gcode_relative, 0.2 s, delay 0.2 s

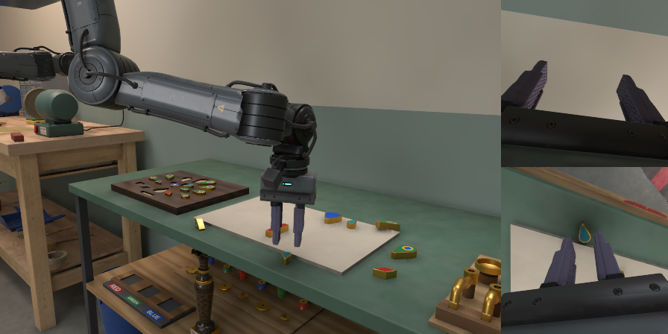R 227 -589 47, 0 1 -100, -49 87 0, 28. L 414 246 340, 98 -3 -17, 4 100 4, 94. Base. Camera -305 -985 323, 72 66 -21, 68 -74 1

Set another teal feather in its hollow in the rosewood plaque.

T1 G91 G1 X-0.3 Y-0.4 Z-4.2
